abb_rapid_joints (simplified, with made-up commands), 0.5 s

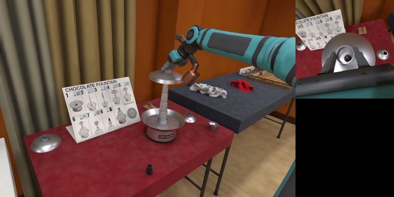R joints 5 -10 99 17 51 154, 699 0 402, 66 18 -73, 26 -97 0, 49. Camera -94 521 637, 81 -43 -40, -44 -89 5
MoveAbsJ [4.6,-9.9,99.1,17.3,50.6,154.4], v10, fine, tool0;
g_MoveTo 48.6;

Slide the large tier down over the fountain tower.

MoveAbsJ [4.6,-10.0,109.7,20.6,40.7,149.7], v200, fine, tool0;
g_MoveTo 38.6;
